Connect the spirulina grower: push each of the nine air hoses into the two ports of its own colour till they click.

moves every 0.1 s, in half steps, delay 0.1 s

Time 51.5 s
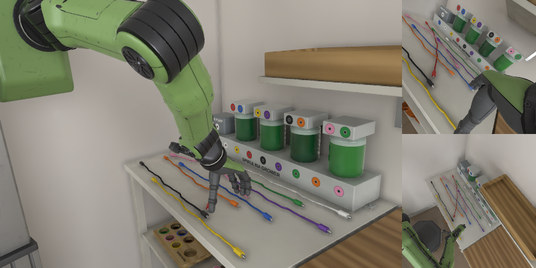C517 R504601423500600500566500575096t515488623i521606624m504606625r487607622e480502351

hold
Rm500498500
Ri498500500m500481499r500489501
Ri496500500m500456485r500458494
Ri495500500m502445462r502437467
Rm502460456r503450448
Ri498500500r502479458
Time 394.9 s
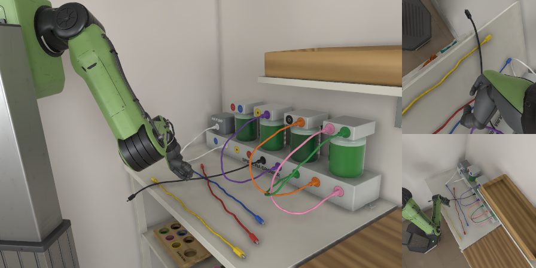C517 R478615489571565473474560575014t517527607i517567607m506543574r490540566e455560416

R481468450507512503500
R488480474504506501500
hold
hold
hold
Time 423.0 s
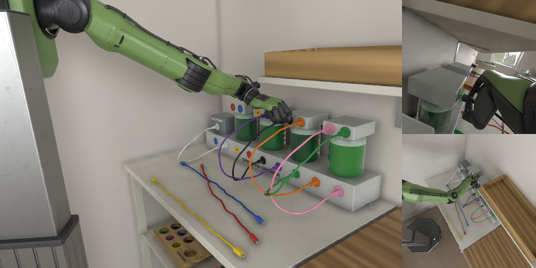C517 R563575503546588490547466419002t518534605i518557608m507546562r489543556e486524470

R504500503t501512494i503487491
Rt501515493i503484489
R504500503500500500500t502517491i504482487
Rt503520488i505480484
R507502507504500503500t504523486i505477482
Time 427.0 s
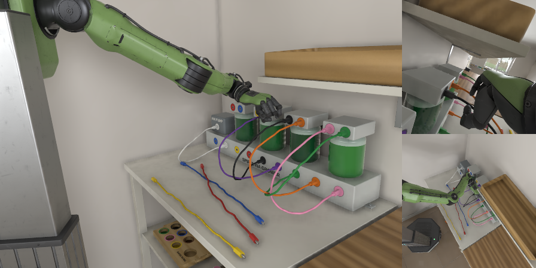C517 R552571500544587477545456422014t517526607i517567608m507544574r490540566e487524468

R473490506494488499500
R476468537500474498500
R469452562505460497500
R456454568507458497500
R443466560508462499500
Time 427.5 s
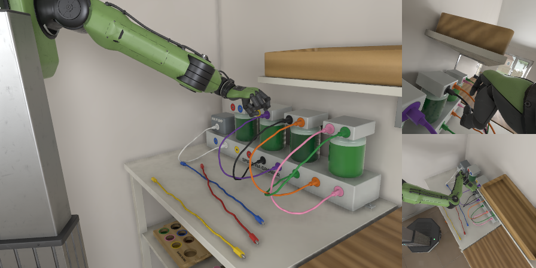C517 R543564509551585486560453435014t517526607i517567608m507544574r490540566e488523461

R430488551507466505500
R417508541507468509500
R407526529506470515500
R400534520506472517500
R395538511505472519500
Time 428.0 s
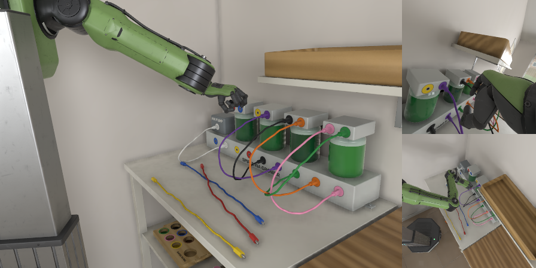C517 R522565520545589506580462454014t517526607i517567608m507544574r490540566e488523456

R393536503505472521500
R392530495505472521500
R391522488507472521500
R395512483511468520500
R404502478516468516500
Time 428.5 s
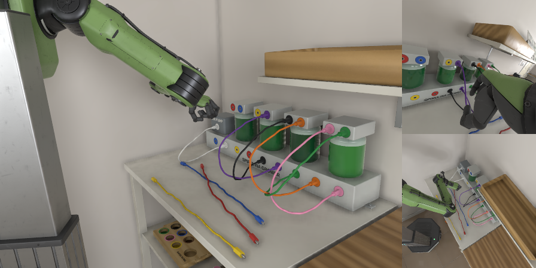C517 R493572520525594521595480476014t517526607i517567608m507544574r490540566e483530448

R420496478514472514500
R440494483510478512500
R467496493507488507500
hold
R498502502
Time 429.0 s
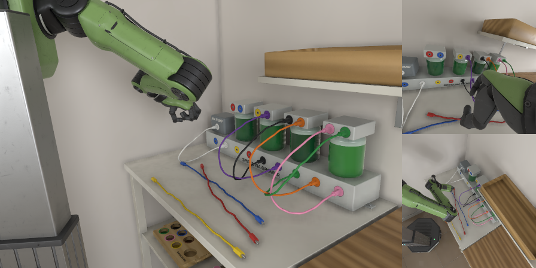C517 R477571516510593534599491493014t517526607i517567608m507544574r490540566e485525438

hold
B500500499
B500500489
B500500472
R500500498 B500500454
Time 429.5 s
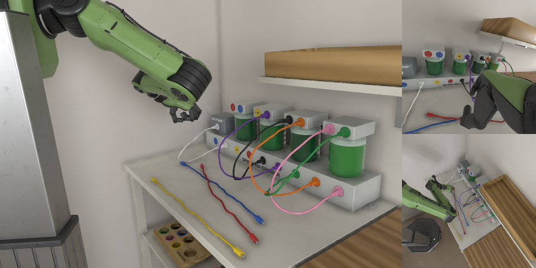C517 R478571514511593534599492491014t517526607i517567608m507544574r490540566e485525437

B500500443
R500500496 B500500439
B500500444
B500500457
B500500476
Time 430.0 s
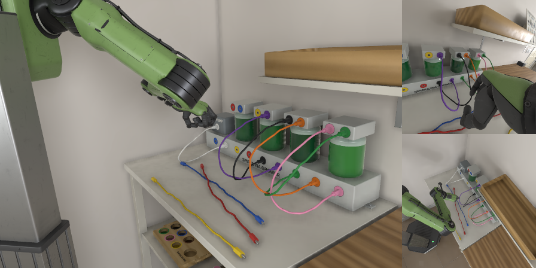C517 R492571491517593531595492471014t517526607i517567608m507544574r490540566e483525415

hold
R498500504
hold
hold
hold
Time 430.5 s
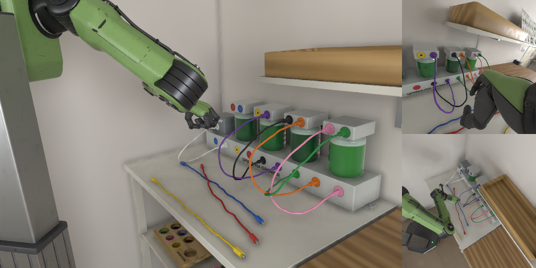C517 R493571488518593531595492469014t517526607i517567608m507544574r490540566e482525411

R500500500500500500500
R500506500
R500516500e500516500
R498528500e500530500
R498538500e500542500
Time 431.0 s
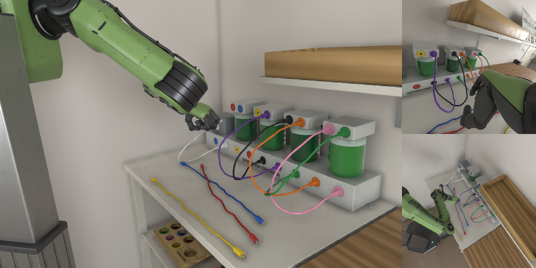C517 R493574488518593531595492469014t517526607i517567608m507544574r490540566e482526411

R498546500e498544500
R500556500e496548498
R498554500e496550498
R498550502e498548498
R498546502e498546500
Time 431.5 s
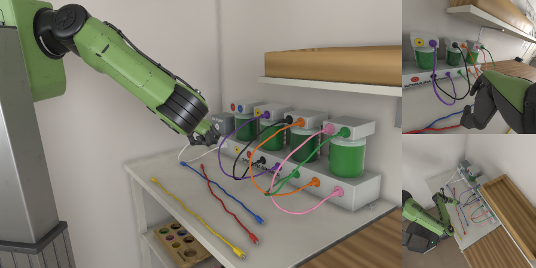C517 R493587488517594531595493469014t517526607i517567608m507544574r490540566e481538411

R498544500e500546500
R498546500e500546500
R498548500e498546500
R498546500e498546500
R498546502e500546500
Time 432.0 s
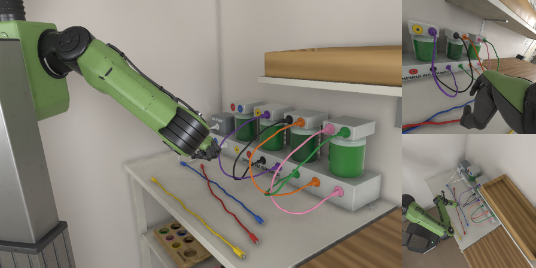C517 R493599488517594531595493469014t517526607i517567608m507544574r490540566e481551411

R498548502e498546500
R498548500e498546500
R498546500e500546500
R498546500e500544500
R498544500e500544500
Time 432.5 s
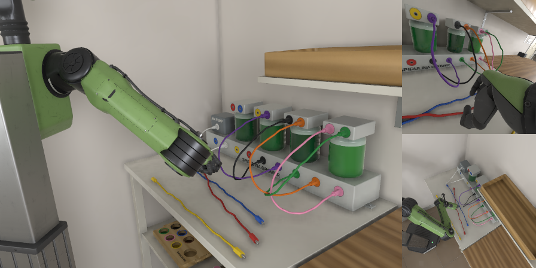C517 R493612488517594531595493469014t517526607i517567608m507544574r490540566e481563411

R498538500e502544502
R500528502e502536504
R500516502e502522502
hold
hold
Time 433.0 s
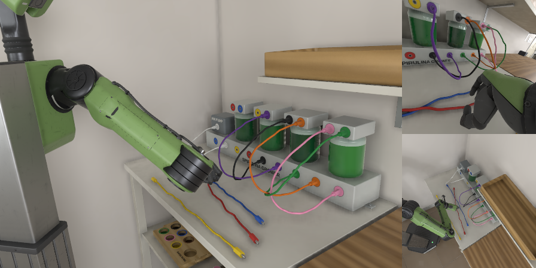C517 R493619488518593531595492469014t517526607i517567608m507544574r490540566e482573411

hold
hold
hold
E514497
E542492
E576487
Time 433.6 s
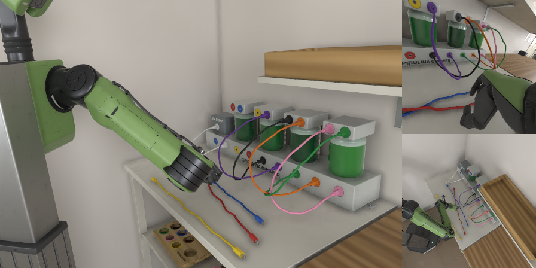C517 R493619488518593531595492469014t517526607i517567608m507544574r490540566e482573411

E601483
E609481
E596483
E566488
hold
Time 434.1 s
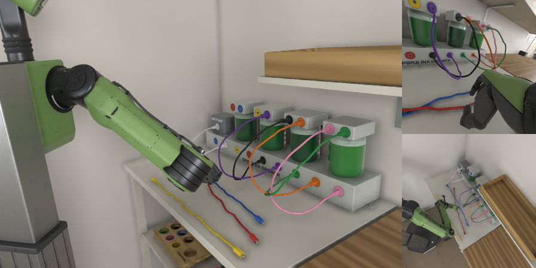C517 R493619488518593531595492469014t517526607i517567608m507544574r490540566e482573411

hold
hold
hold
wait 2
R487514516501494507500
R476528535502486513500
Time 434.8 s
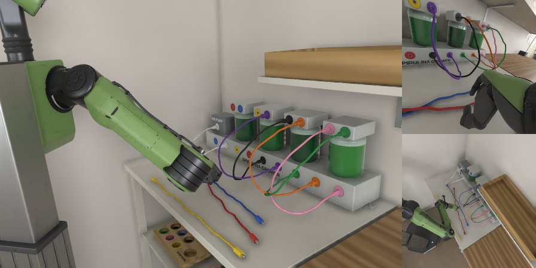C517 R493619488518593531595492469014t517526607i517567608m507544574r490540566e482573411

R476530557504478514500
R478524577506472510500
R485514599510468508500
R493506613514466503500
R494502615515468501500
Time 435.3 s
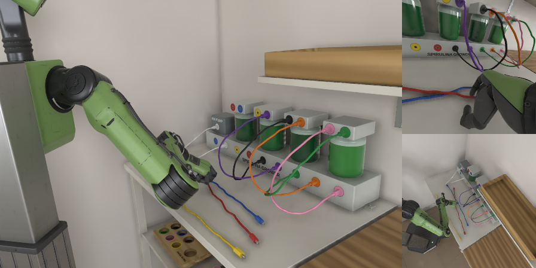C517 R487625505502593537599502489014t517526607i517567608m507544574r490540566e472587417

R490498613513470500500
R491490609513472498500
R495480600515474494500
R500476580511480492500
R502478558508486493500
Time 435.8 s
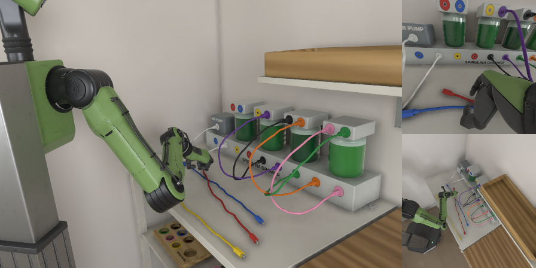C517 R485624535491588546599501517014t517526607i517567608m507544574r490540566e462599436

R502486530505492496500
R501494510
hold
hold
R508516518
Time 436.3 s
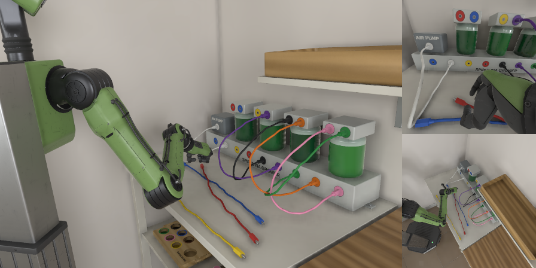C517 R485620543491587549597497523014t517526607i517567608m507544574r490540566e461601442

R515532535501498503500
R514546537500498504500
R510548528500498504500
R506536515
R503520504t500505500i500496500
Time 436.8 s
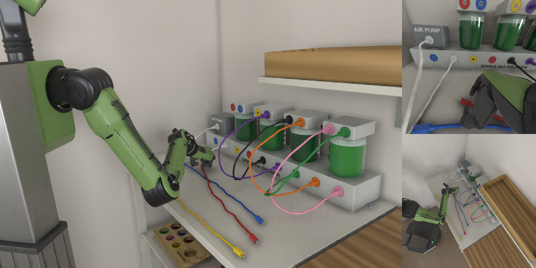C517 R487629550488587549597500525014t517526607i517567608m507544574r490540566e458603448

R501510498i500495500
R500504500500500500500i501495500
R500504500t500503499i501495500
Ri501495500
Rt499503499i500495500
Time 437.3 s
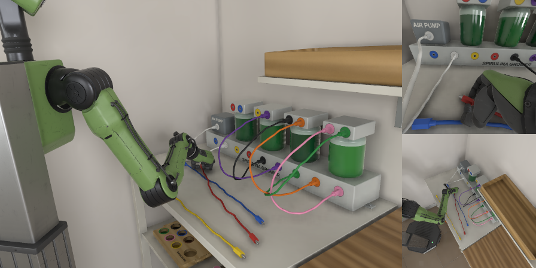C517 R487632551487586549597500525008t518529607i518562608m507544574r490540566e457603448

Rt499504500i500495500
Ri500499500
Rt500507497i501493496m500500499r500500499
R503502499t501514493i503487492m500500497r500500497
Rt500511494i502489494
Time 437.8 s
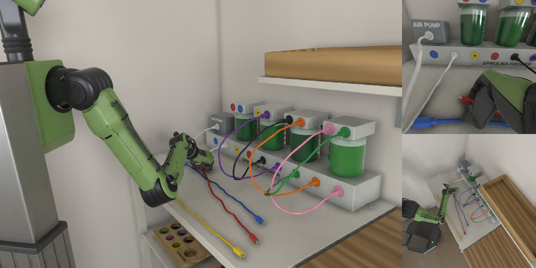C517 R487632551487586549597500525004t518531607i518558608m507544574r490540566e457603448

Rm500500497r500500497
Rt500511495i502489494m500500497r500500497
Rt501512494i503488493m500500497
R503500499i503487493m500500497r500501498
R503488499t501513493i502486492
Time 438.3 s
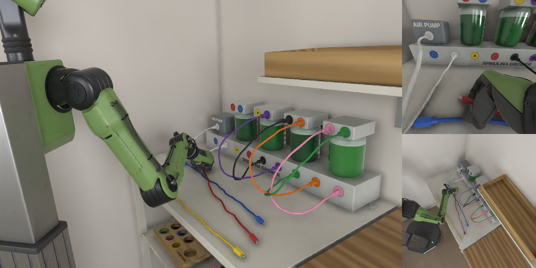C517 R487632551487586549597500525003t518533607i519557608m507544569r490541561e457603448

R500474500499502497500t501514493
R499464497t501514492i503485491
R498466492497506501500t501515492m500501499r500501498
R497480485497510505500t501513493i501487492m500501498
R496494482497516510500m500500497r500501497
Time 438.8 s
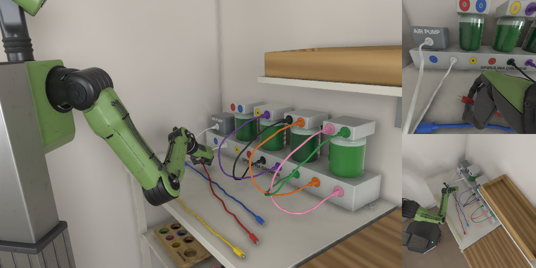C517 R488626550489587548597500523002t517533607i519557609m507544567r490542559e459602449

R501496482498522512500t502513493m500500497
R508486486500528513500
R523470492501536514500
R536456497506544515500
R546450500507548513500
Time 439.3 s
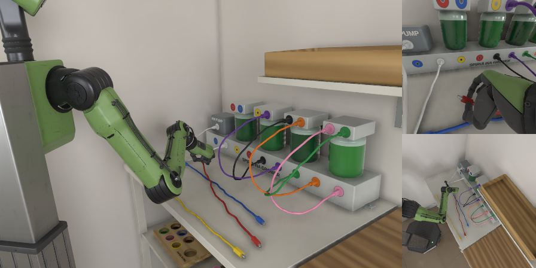C517 R490622546491586550599511500002t517533607i521557609m507544563r490543556e460601451

R552450501507550513500
R558450502509548509500
R566450500511548506500
R572462494511548506500
R575476488509546505500
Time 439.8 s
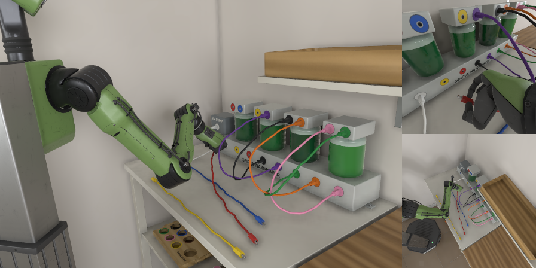C517 R504608547506581558588522459002t517533607i521557609m507544563r490543556e468594462

R567498486508544507500
R554516489507542508500
R538542489505540512500
R526560487501538514500
R519560490499532515500
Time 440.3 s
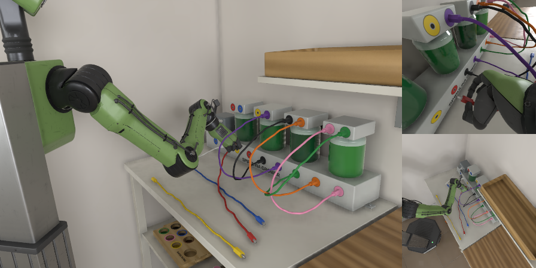C517 R521610544523579557564532430002t517533607i521557609m507544563r490543556e472589468

R519550494498524512500t503515491i500484490m500501500
R521534503498514508500t503518489i501482487
R525518509500506504500t503514492i500486490m500501499r500501499
R526504512t503512493i501487491
R523500512
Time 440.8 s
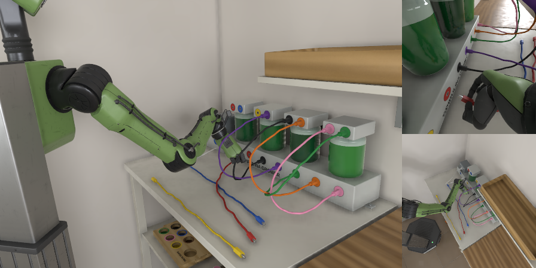C517 R527622544526582552546537419002t517534606i520557609m507545563r490543556e471587474

R514500508500500500500
hold
hold
hold
R504500502492490502500
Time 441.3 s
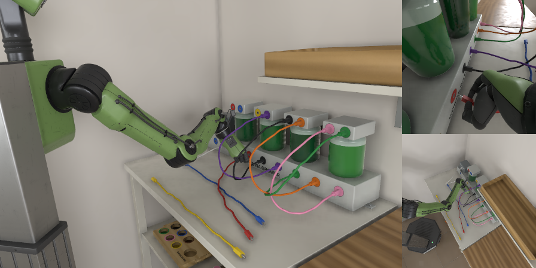C517 R530622545525582552545537419003t518534606i519557609m507546562r490544555e472585477

R510500503484478505500
R511498506488482505500
R507498504
R505500503
R505500503
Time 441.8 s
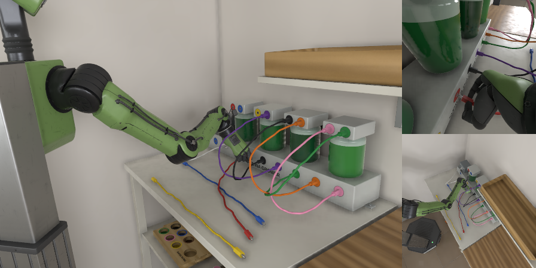C517 R531622546518586548553533422003t518534606i519557609m507546562r490544555e473583479

R507498504
R505500503
R504498502
Rt502514492i503484489m500499501
Rt502517490i504482487
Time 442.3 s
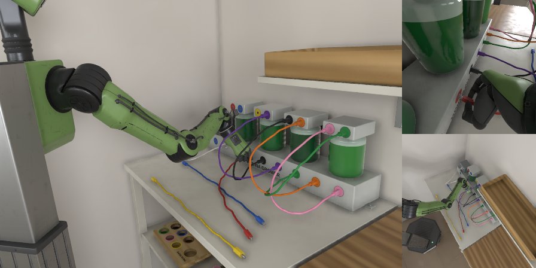C517 R532622546517586548553533422003t518534606i519557609m507546562r490544555e473582480

Rt502519489i504480485
Rt503522487i505478483
Rt504523485i506477481
R504498502t503520488i505479484
R505494503t502518490i504481486
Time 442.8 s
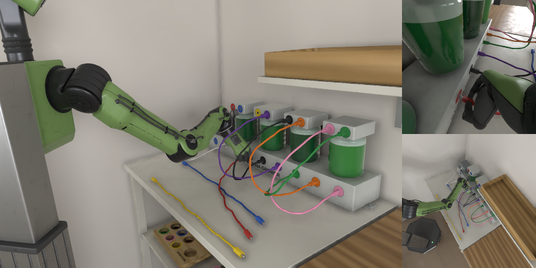C517 R532622546517586548553533422002t518534607i518557609m507545563r490544555e473582480

R506492501t502516491i504483488
R506492501t502515492i504484489
Rt503514493
Rt503513493i504485489
Ri503485490
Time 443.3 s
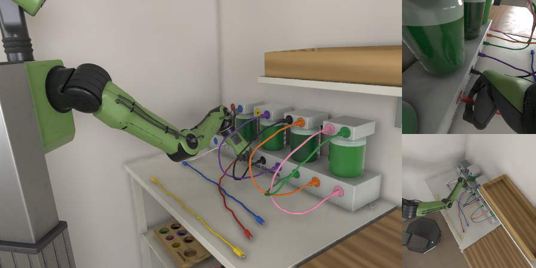C517 R533621546517586548553533422002t517534607i518557609m507545563r490544555e473582480

Rt502512494
Rt503514493i504484489
R504492502t504521487i505477482r500499501
Rt505525483i506475478
R508492507t505526483i507474478
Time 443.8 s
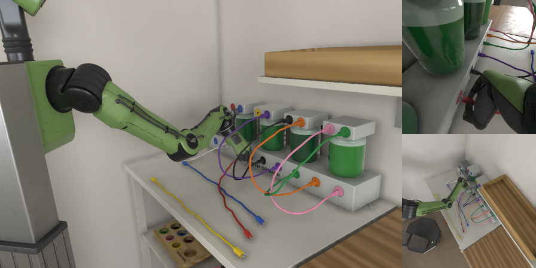C517 R533621546517586548553533422002t516534607i518557609m507545563r490543556e473582480

R513492509503500499500
R515492510r500500499
R516490513503500499500
R519490515504500500500
R519492515t506525481i507474478
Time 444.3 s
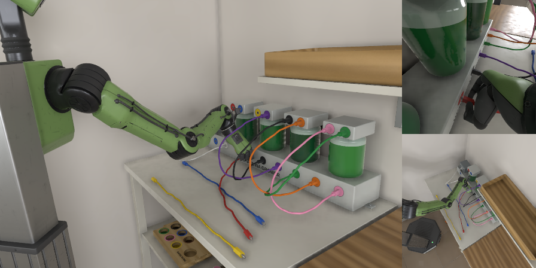C517 R534621547517586548552533422001t515535607i518558610m507545563r490543556e474580482

R517492514
R515492510
hold
hold
R504496502
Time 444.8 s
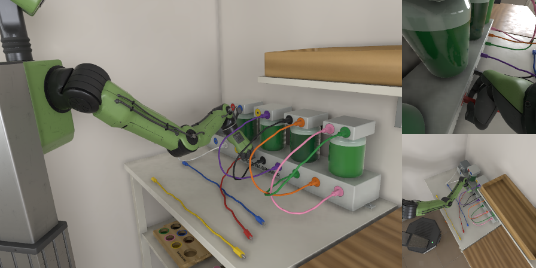C517 R535621548516586548552534422001t513536606i518558610m507545563r490543555e474579483

R497498496499498497500
R492498493
R490498492
hold
hold
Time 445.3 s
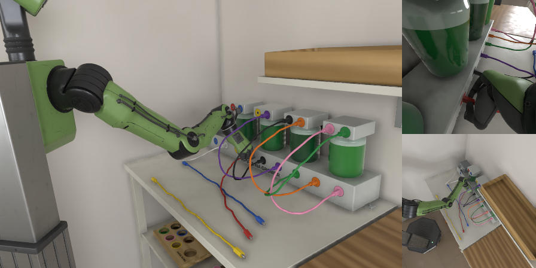C517 R535621548517586548553533422001t515535606i518558610m507545563r490543555e474580482

hold
R497498496t504520487i505478484
Rt501507497i501492496
Rt500499500i500501500
Rt500498500i500502500
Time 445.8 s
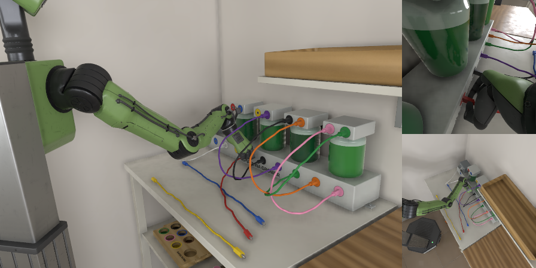C517 R535621548517586548553533422001t515535607i518558610m507545563r490543555e474580482

Rt500497499i500504499
R498500499t500496500i499505500
Rt501491500i499509499m500499505r500498505
Rt501495500i499506499m500498507r500497506
Rt501498500m500498507r500497507
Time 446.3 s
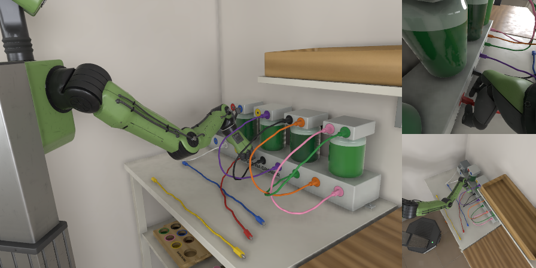C517 R535620547517586548553533422013t516527607i517566609m507544566r490541558e474580481

Rt501501500i500500499m500500506r500500506
Rt501500500i500500499
R497492496501500498500m499501503
R495484493499500497500r500500501
R491474488m500500501
